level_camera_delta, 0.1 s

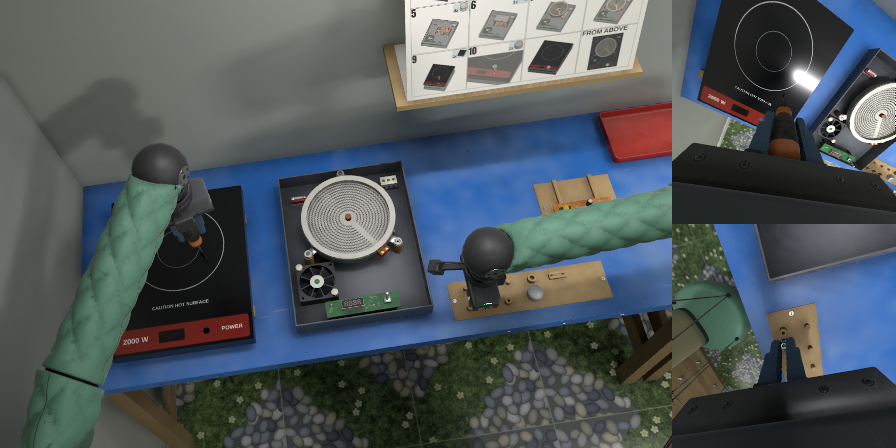R 210 1346 532, 0 100 1, -15 -1 99, 8. L -323 1169 601, 0 100 0, 92 0 40, 29. Base. Camera 1415, -4 89 46, 100 5 0

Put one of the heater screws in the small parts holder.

R500510500500500500498 L500500500500500500471 B500500500
